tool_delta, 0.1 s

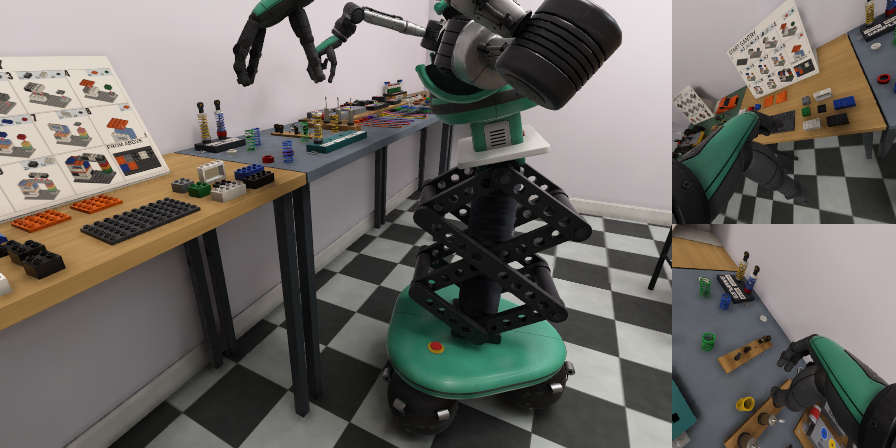R -46 60 1341, 0 100 -1, -99 0 10, 31, tips 15 24 124, 24 70 125, 6 70 125, -10 40 66, -22 39 60. L -85 21 634, 1 100 1, 99 -1 -11, 96, tips 15 12 123, 21 -106 124, 4 -106 125, -13 -107 122, -28 -104 102. Base. Camera 1042, -1 41 91, 100 3 0

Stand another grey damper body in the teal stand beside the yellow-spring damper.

R446503515500499482499t500500500i500499500m499501499r500500499l500500500 L500500500 B500500500
